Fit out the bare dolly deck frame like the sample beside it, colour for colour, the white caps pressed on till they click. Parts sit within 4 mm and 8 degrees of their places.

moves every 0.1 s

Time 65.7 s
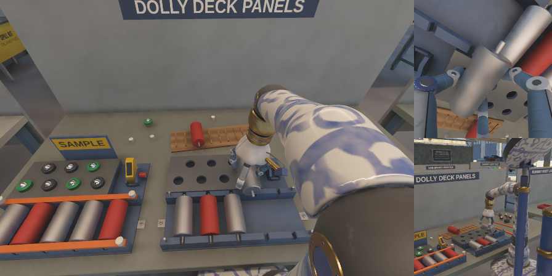C544 R527619334490599500401490491061t500459648i533519646m468518646e527536256

R516501454499502499500
R515502458499501499500e489509463
R511503470e500507472
R507503481499500499500e505504483
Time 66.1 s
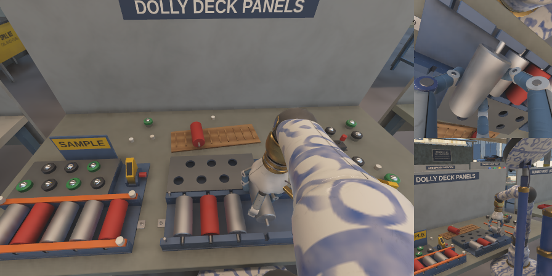C544 R533620317490600501401490493061t500459648i533519646m468518646e522539240

R503504491e505501493
R501504497
hold
hold
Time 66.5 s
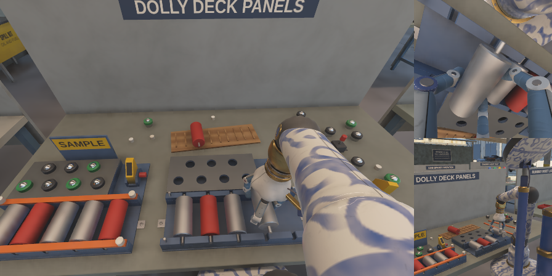C544 R534623315491600500401491493061t500459648i533519646m468518646e523540238

R500499500
hold
R500500500
R500505500501501500500
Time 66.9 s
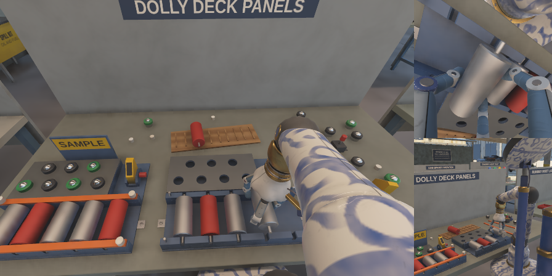C544 R534623315491600500401491493061t500459648i533519646m468518646e523540239

R500512500501502500500
R500515499
R500515500
R500513500
